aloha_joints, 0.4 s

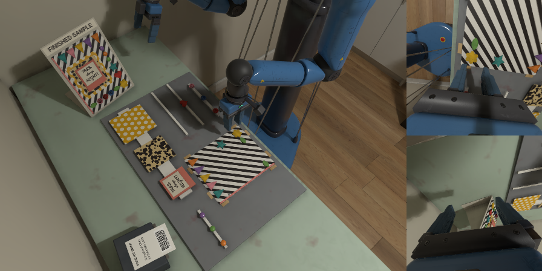R joints 25 -9 135 9 -106 -21, 397 -326 953, 37 0 -93, 0 100 0, 94. L joints -17 -12 123 -5 -109 -74, 348 151 861, 5 6 -100, 100 1 5, 35. Torso joints 703. Base. Camera 768 560 1692, -32 -43 -84, -81 59 0
[-0.296, -0.218, 2.152, -0.079, -1.900, -1.292, 0.38, 0.441, -0.157, 2.359, 0.166, -1.849, -0.368, 1.00, 0.703, 0.000, 0.000, 0.000]

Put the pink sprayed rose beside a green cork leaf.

[-0.582, -0.092, 2.035, -0.044, -1.938, -0.995, 0.38, 0.442, -0.157, 2.358, 0.167, -1.849, -0.369, 1.00, 0.703, 0.000, 0.000, 0.000]
